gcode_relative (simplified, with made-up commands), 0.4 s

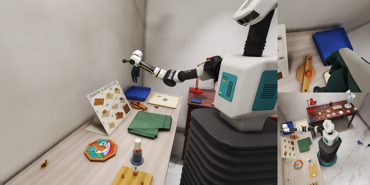R 394 -677 251, -13 21 -97, 15 -96 -23, 38, tips 15 10 124, 15 83 125, 6 44 74, -10 40 66, -22 39 60. Base. Camera 524 539 588, -13 -93 -34, -99 12 4

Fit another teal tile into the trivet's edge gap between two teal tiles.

G91 G1 X-74.2 Y-59.9 Z-4.6 A-1.1 B2.9 C-11.3 S37.9
